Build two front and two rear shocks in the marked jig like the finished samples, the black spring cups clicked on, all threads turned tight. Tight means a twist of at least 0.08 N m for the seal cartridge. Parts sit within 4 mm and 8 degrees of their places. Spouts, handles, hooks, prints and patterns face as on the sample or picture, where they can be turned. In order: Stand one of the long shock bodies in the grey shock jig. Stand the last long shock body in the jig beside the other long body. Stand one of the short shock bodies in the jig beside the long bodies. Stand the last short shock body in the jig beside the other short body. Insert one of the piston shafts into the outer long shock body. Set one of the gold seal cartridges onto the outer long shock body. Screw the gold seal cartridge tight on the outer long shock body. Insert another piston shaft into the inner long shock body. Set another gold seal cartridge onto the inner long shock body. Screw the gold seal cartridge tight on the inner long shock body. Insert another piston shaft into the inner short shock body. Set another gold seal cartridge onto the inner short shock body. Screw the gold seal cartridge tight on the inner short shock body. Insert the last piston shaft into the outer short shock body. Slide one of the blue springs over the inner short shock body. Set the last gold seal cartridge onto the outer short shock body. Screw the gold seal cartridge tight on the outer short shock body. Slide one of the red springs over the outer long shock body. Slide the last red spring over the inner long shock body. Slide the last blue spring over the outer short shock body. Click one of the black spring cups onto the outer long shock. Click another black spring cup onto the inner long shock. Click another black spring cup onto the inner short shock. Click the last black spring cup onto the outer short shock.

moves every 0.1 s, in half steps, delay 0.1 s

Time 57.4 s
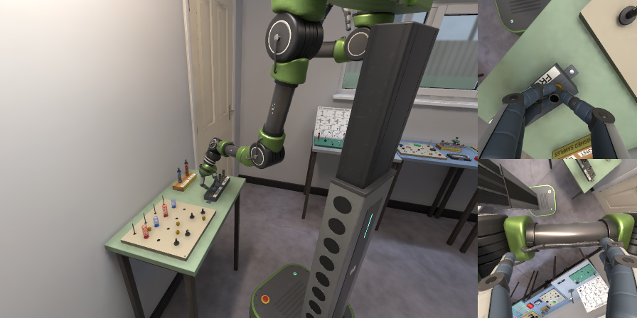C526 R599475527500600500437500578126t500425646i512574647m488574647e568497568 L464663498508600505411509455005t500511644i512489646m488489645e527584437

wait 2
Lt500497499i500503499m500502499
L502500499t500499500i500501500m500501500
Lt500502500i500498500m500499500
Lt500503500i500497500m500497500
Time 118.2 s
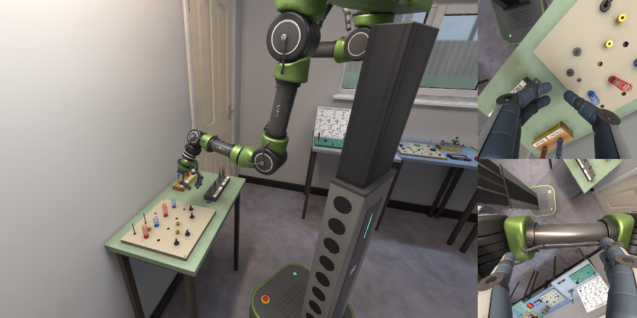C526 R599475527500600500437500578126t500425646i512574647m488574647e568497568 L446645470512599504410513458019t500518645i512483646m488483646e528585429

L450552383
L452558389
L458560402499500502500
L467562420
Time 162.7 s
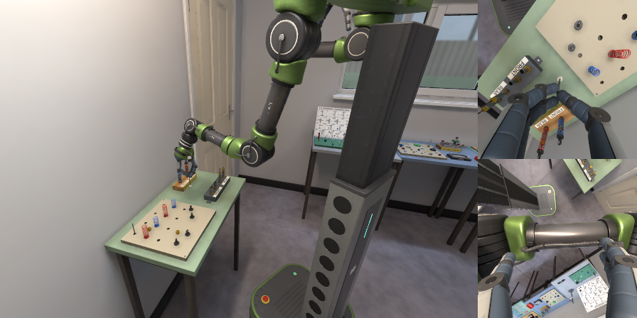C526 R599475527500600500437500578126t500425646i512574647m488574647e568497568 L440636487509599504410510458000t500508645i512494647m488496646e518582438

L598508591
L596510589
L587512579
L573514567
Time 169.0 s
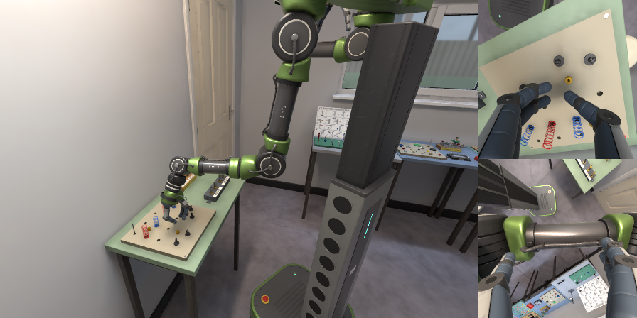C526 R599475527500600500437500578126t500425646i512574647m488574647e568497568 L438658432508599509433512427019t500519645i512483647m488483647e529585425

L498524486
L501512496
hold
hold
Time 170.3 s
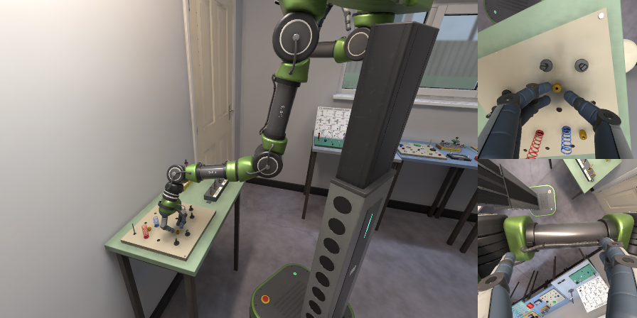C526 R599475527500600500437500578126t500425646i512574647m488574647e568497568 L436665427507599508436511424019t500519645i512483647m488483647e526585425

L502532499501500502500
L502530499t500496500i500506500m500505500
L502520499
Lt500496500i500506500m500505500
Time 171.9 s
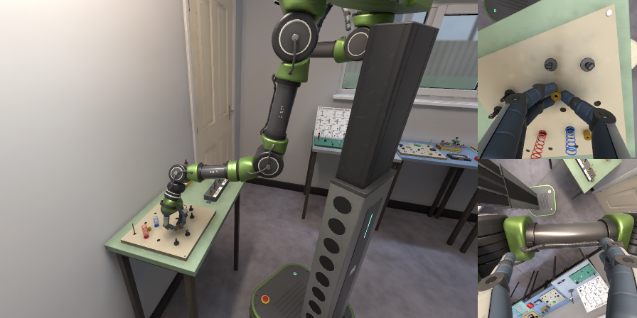C526 R598475527500600500437500578126t500425646i512574647m488574647e568497568 L438664431507599509436511424005t500513645i512491646m488490646e527585425

L539438599
L541448609501498498500
L544456612
L545462614502496499500
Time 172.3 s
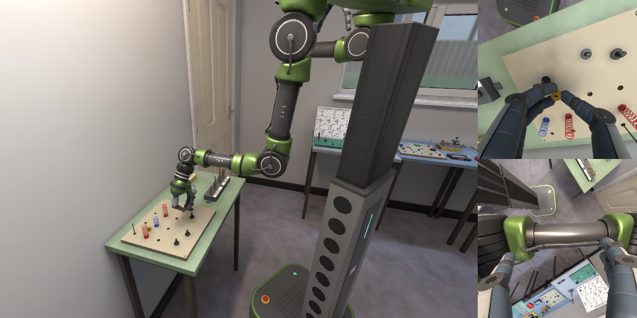C526 R599475527500600500437500578126t500425646i512574647m488574647e568497568 L443654446506599508437510423005t500512645i512491646m488490646e531585425

L545468614
L545470616
L545474616501498498500
L546476618
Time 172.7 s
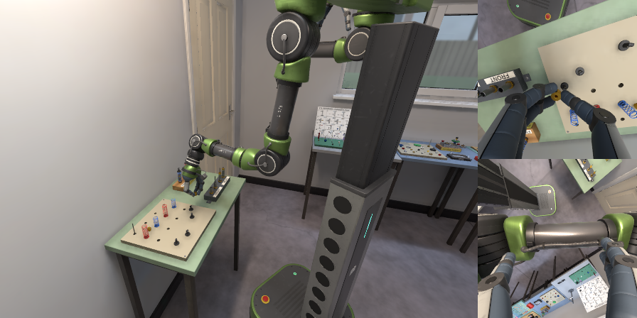C526 R599475527500600500437500578126t500425646i512574647m488574647e568497568 L452648468506599508438510422005t500512645i512491646m488490646e531585427

L544478618501498498500
L546482618502498499500
L545484616502498499500
L545488614
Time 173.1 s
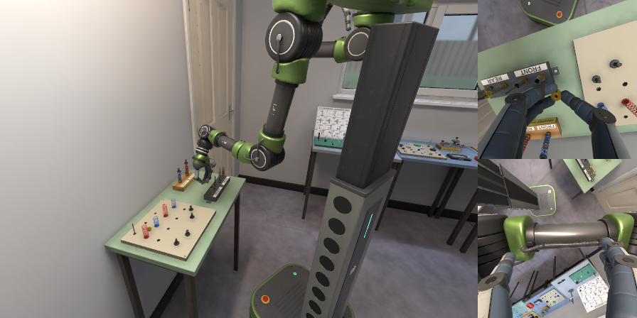C526 R599475527500600500437500578126t500425646i512574647m488574647e568497568 L459644489506599509440511421005t500512645i512491646m488490646e526584434

L540490605501498498500
L536496590
L527500567500498500500
L519504545500498500500
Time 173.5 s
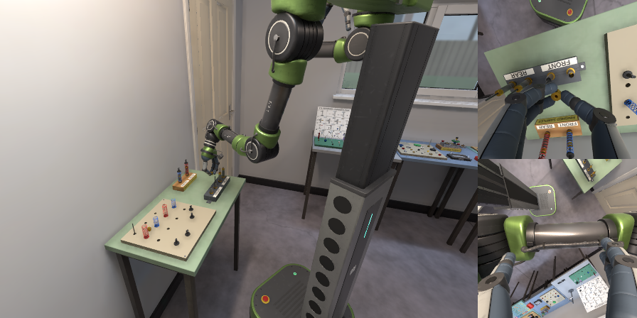C526 R599475527500600500437500578126t500425646i512574647m488574647e568497568 L466643507507599509440511420005t500512645i512491646m488490646e522582444

L511506524
hold
L502500501
L502498499502500499500
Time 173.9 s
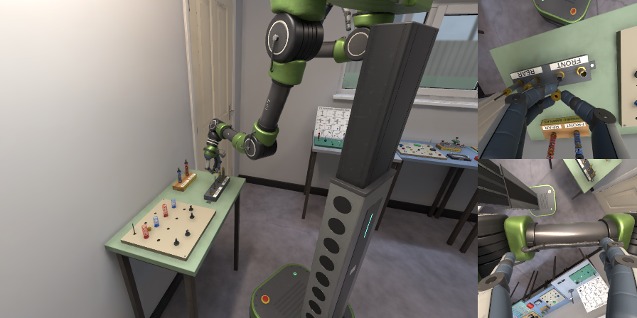C526 R599475527500600500437500578126t500425646i512574647m488574647e568497568 L468644512507599509441511420005t500512645i512491646m488490646e521581448

hold
hold
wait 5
L503504495
L505508495498500501500
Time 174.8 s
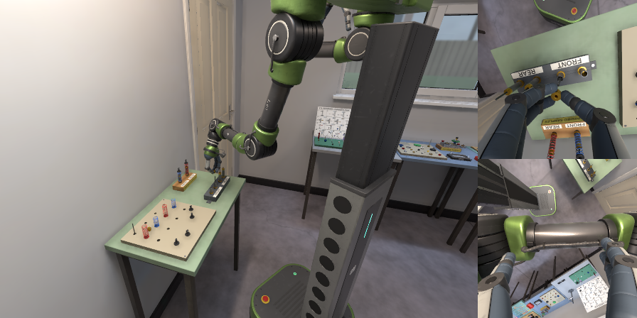C526 R599475527500600500437500578126t500425646i512574647m488574647e568497568 L468644512507599509441512420005t500512645i512491646m488490646e521581448

L507512494
L505512496
L503512497
L501512498
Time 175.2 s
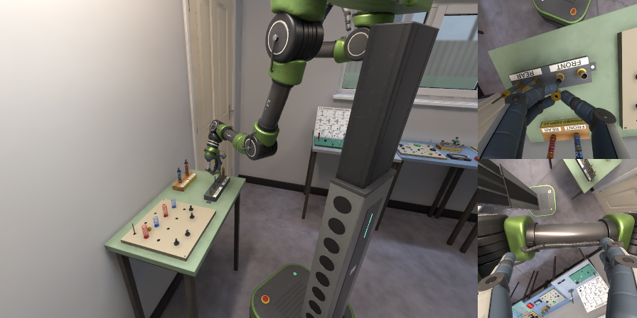C526 R599475527500600500437500578126t500425646i512574647m488574647e568497568 L468646511507599508441511420005t500512645i512491646m488490646e522581448

L501510498
L501508498
L501508498
L501508498
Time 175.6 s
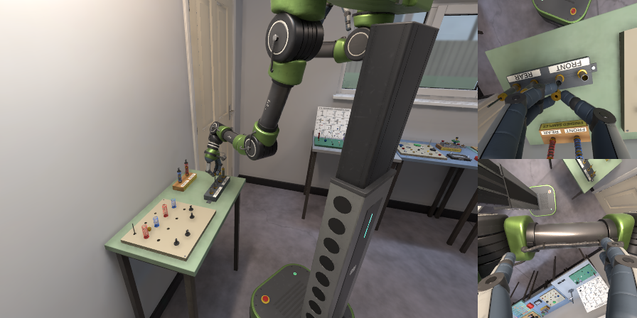C526 R599475527500600500437500578126t500425646i512574647m488574647e568497568 L469648511507599508441511420005t500512645i512491646m488490646e522581448

hold
hold
hold
L500506500
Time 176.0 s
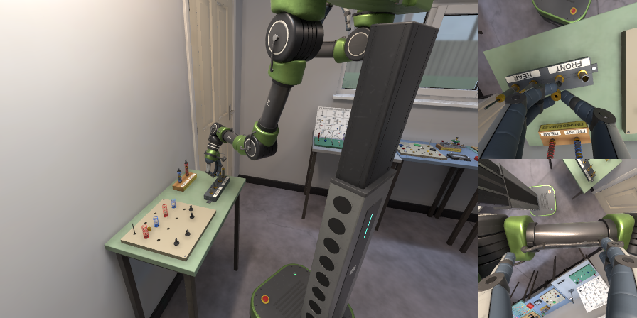C526 R599475527500600500437500578126t500425646i512574647m488574647e568497568 L469649511507599508441511420005t500512645i512491646m488490646e521581448

L500514500501500502500
L499526498
L499532498
L501534498
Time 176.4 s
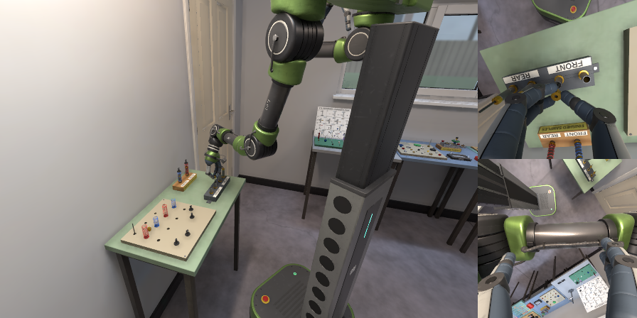C526 R599475527500600500437500578126t500425646i512574647m488574647e568497568 L468652511506599508441510420005t500512645i512491646m488490646e521581448

L501530498
L501524498
L499518498
L499510498
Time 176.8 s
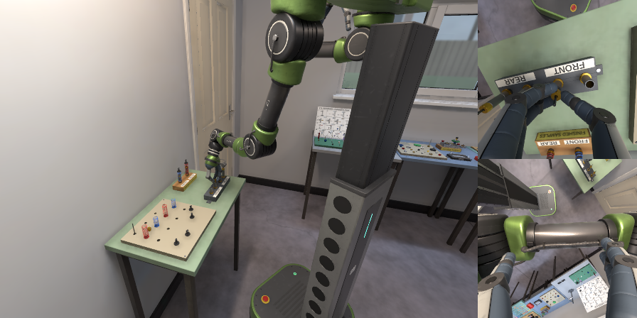C526 R599475527500600500437500578126t500425646i512574647m488574647e568497568 L468658511506599509441510420005t500512645i512491646m488490646e521581449

L500506500500508500500
L500502500502546499500
L501502502500592500500
L500502500500624500500
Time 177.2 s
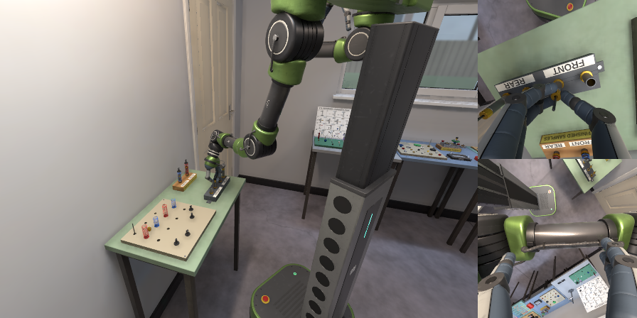C526 R599475527500600500437500578126t500425646i512574647m488574647e568497568 L468659512508599508430511429004t500512645i512492646m488490646e521581449

L500502500501638502500
L500502500501640502500
L501500502501640502500
L501500502501638502500
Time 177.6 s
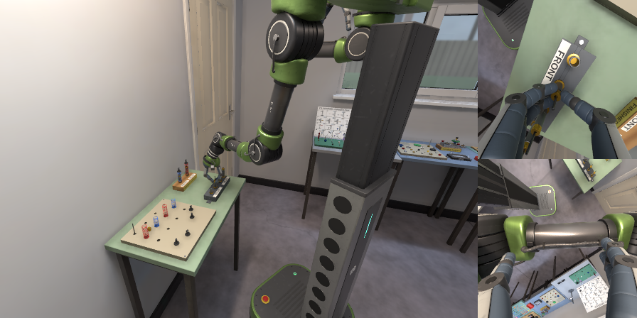C526 R599475527500600500437500578126t500425646i512574647m488574647e568497568 L468659512511599500401512501004t500512645i512492646m488490646e525583442

L501500502501630502500
L499500502503596503500
L498498501502552501500t500495498m500505498
L499498498499486498500t500498499i500503499m500502499
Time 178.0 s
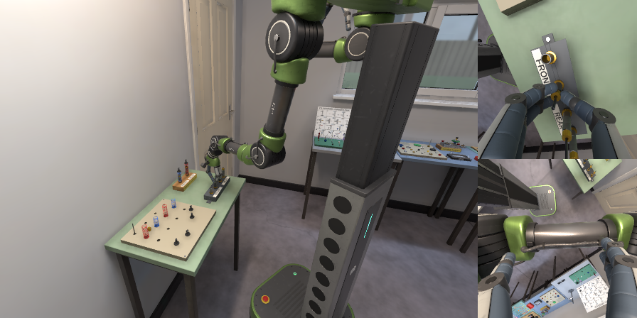C526 R599475527500600500437500578126t500425646i512574647m488574647e568497568 L468659512509599493422511561004t500512645i512492646m488490646e527584437

L499500496498428492500t500501500i500499500m500499500
L498500494498386492500t500502500i500498500m500498500
L498500494499366496500t500503500i500497500m500497500
L498498494500358500500t500503500i500496500m500497500
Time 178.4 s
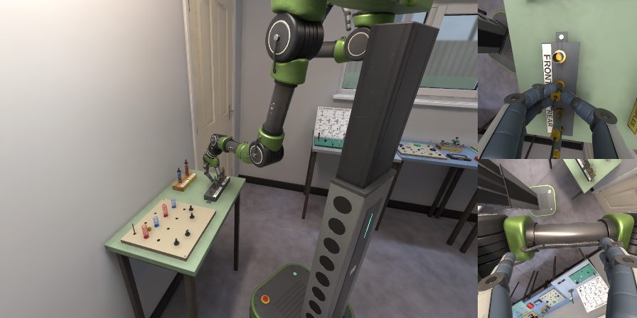C526 R599475527500600500437500578126t500425646i512574647m488574647e568497568 L468659512515599496405515529008t500514645i512490646m488488647e526584439

L498498494500356500500t500503500
L500498494500356500500t500501500i500495500m500497500
L503498495500356500500
L505498495498354501500
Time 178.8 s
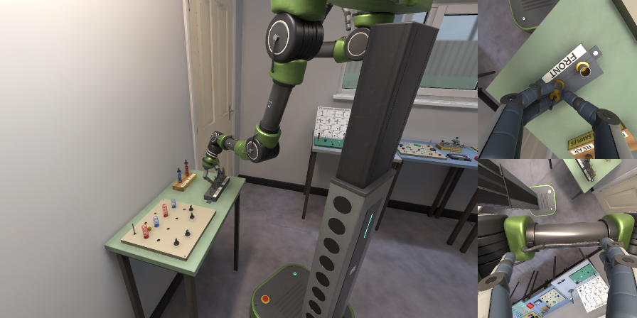C526 R599475527500600500437500578126t500425646i512574647m488574647e568497568 L468659511513599509417516447015t500517645i512486646m488485647e523582444

L505498496498354501500
L505498496498356501500
L505498496500356500500
L506498498499356498500
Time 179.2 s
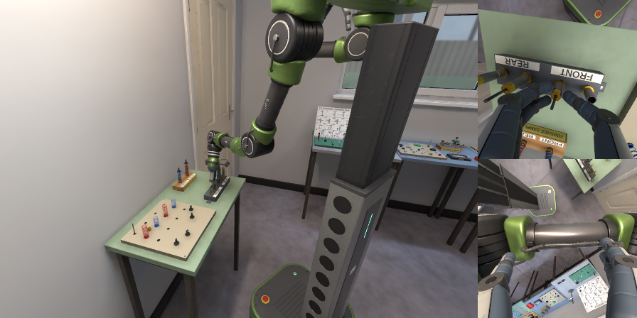C526 R599475527500600500437500578126t500425646i512574647m488574647e568497568 L469659511501599516488516402016t500517645i512484646m488484647e519580450

L504498499499356498500t500501501
L504498499499356498500
L504498499500356500500
L504498501502356499500
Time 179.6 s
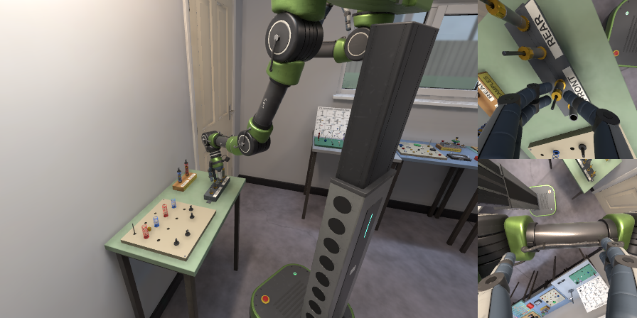C526 R599475527500600500437500578126t500425646i512574647m488574647e568497568 L469659512489599511567516428017t500518646i512484646m488484647e515578452

L505498503502356499500
L503498503501354498500
L503498503501354498500
L501498502501354498500
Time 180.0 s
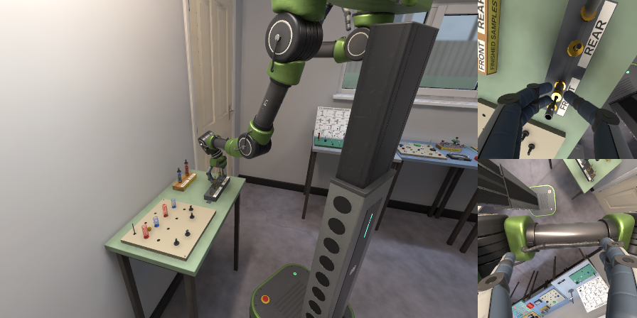C526 R599475527500600500437500578126t500425646i512574647m488574647e568497568 L469659512484599499599516505017t500518646i512484646m488484647e516580449

L501500502502356499500t500498500m500501500
L501498502502388499500t500494500i500505500m500505500
L502498499502436499500
L501498498502480499500t500494500m500505500
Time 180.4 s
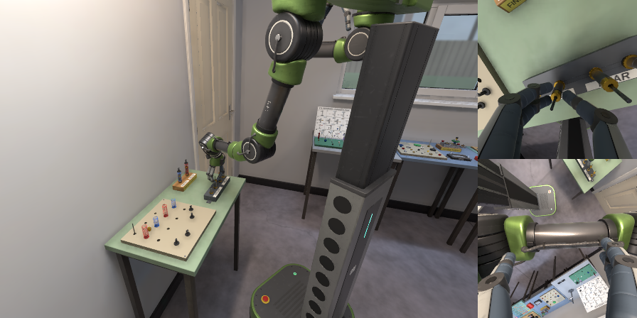C526 R599475527500600500437500578126t500425646i512574647m488574647e568497568 L469659513490599489567515573012t500515646i512486647m488486647e519582443

L501500498500506500500t500494500i500505500m500505500
L501500498501542502500t500499499i500505500m500501500
L503500495501586502500t500497498i500501499m500502499
L502500493500620500500t500494497i500503498m500505498
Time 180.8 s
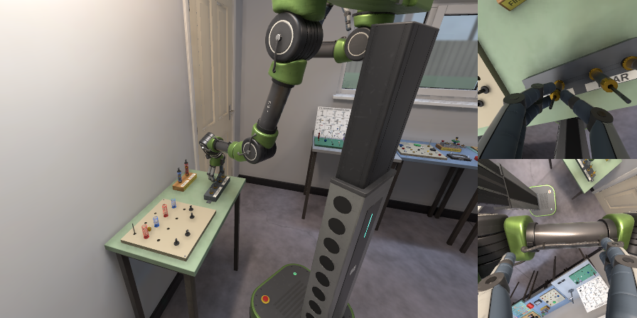C526 R599475527500600500437500578126t500425646i512574647m488574647e568497568 L469659513488599490573515567007t500513646i512489647m488488647e520582443

L504498493498636501500t500490496i500505497m500507497
L502498493498640499500t500490496
L502498493498642499500i500506498
L500498494498642499500t500492497m500507497
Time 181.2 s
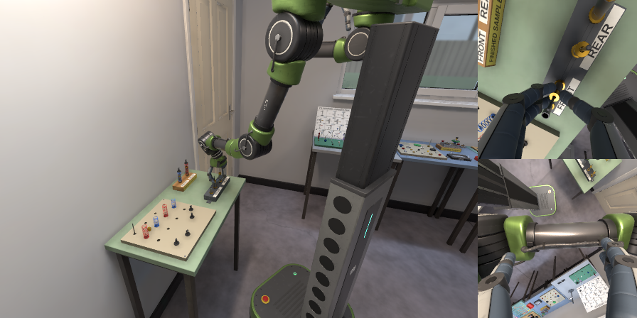C526 R599475527500600500437500578126t500425646i512574647m488574647e568497568 L470659512484599501598516494005t500511645i512489646m488489647e516580447

L500498494498642501500
L498498494500642500500
L498498494500642500500
L497498497498642501500
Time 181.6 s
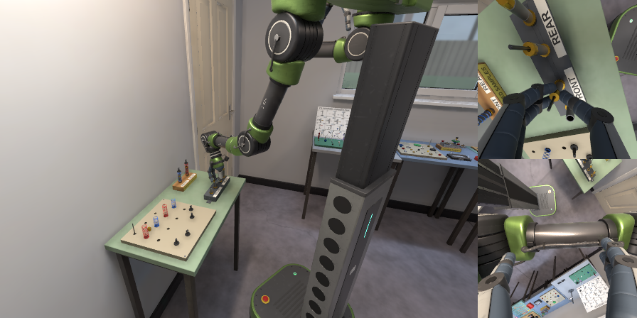C526 R599475527500600500437500578126t500425646i512574647m488574647e568497568 L469659511489599512568516428004t500511645i512490646m488489647e515579451

L497498497498642501500
L495498497498642501500
L496498499498642501500
L496498501499642502500
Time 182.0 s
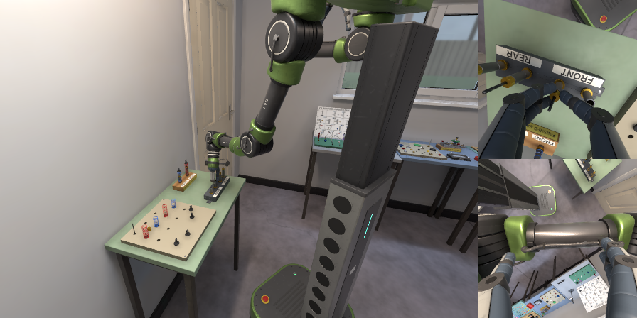C526 R599475527500600500437500578126t500425646i512574647m488574647e568497568 L468659511503599516480516403004t500511645i512490646m488489647e518579451

L498498501499642502500
L498498501499642502500
L500498500499642502500
L501498502501642502500
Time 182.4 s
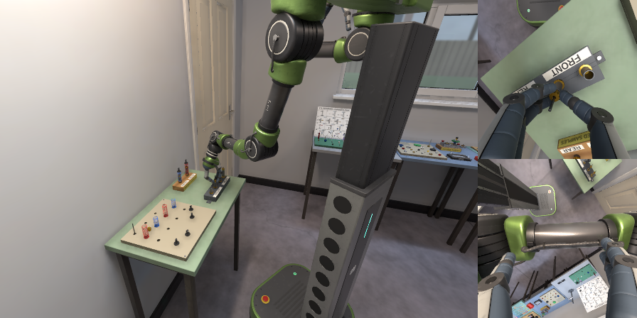C526 R599475527500600500437500578126t500425646i512574647m488574647e568497568 L468659512513599507414515452004t500511645i512490646m488489647e522582446

L501500502501642502500
L501500504501640502500
L501498504501638502500
L501498502501612502500
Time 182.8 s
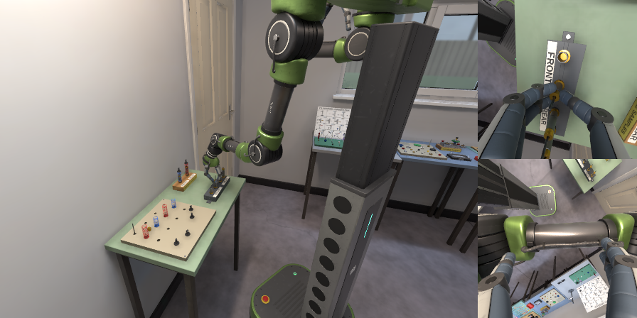C526 R599475527500600500437500578126t500425646i512574647m488574647e568497568 L468659513514599495407515534004t500511645i512490646m488489647e525583440

L498498501502568501500
hold
hold
hold
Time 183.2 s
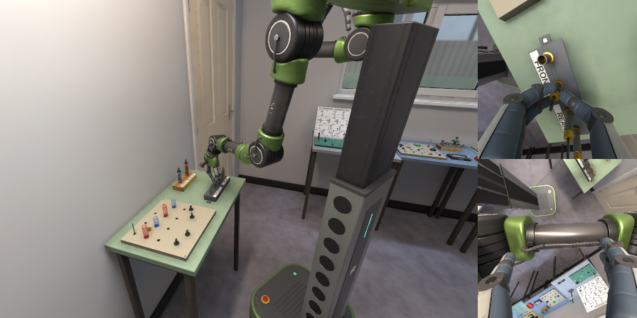C526 R599475527500600500437500578126t500425646i512574647m488574647e568497568 L468659513511599490428515567004t500511645i512490646m488489647e526584438

hold
L503498495498498501500t500496499i500503499m500504499
L503498495498488501500t500501500i500501500m500501500
L502498493498450501500t500501500i500498500m500498500
L502498493500408500500t500502500i500497500m500497500
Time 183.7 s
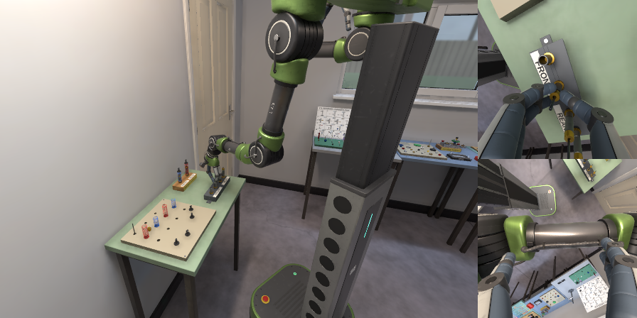C526 R599475527500600500437500578126t500425646i512574647m488574647e568497568 L468659512511599490426515566005t500511646i512490646m488488647e526584438

L500498494500376500500t500503500i500496500m500496500
L498498494500362500500t500504500i500496500m500496500
L498498494501358502500m500498500
L500498494501356502500
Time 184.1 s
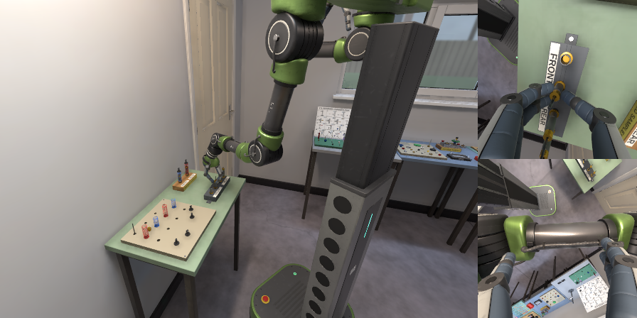C526 R599475527500600500437500578126t500425646i512574647m488574647e568497568 L469659512516599498402516509012t500515646i512486646m488485647e525583441

L503498495499356502500t500501500i500499500
L503498495498356501500t500501500i500499500
L503498497498356501500
L505498495500356500500
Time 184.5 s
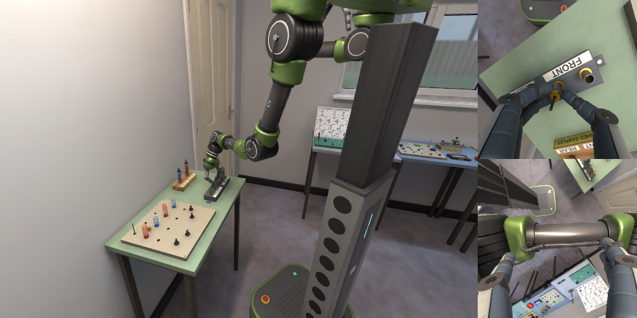C526 R599475527500600500437500578126t500425646i512574647m488574647e568497568 L469659511511599511429515431016t500517646i512484647m488484647e522581447

L505498496500356500500
L505498496498358501500
L506498498498358501500
L506498498500358500500
